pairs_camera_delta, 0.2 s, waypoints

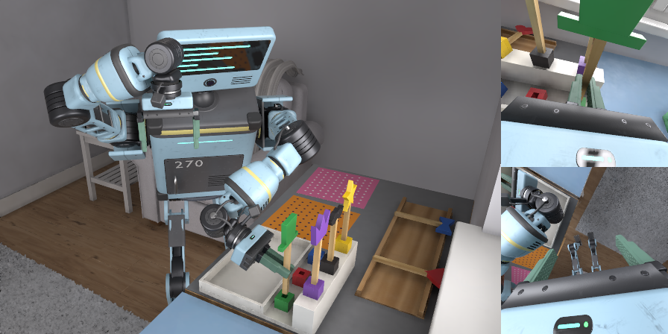R -190 -54 1055, -1 91 42, -98 7 -17, 110. L 84 239 1031, 82 51 -27, -49 37 -79, 11. Base. Camera 774, 1 -91 -42

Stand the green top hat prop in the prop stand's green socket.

R: position x=-1 y=+0 z=+0 rotation rx=-0.1 ry=+0.0 rz=-0.1 | L: position x=-1 y=+12 z=+5 rotation rx=-0.1 ry=+1.2 rz=-0.2 grip=-11 | base forward=+0 left=+0 turn_left=+0.0
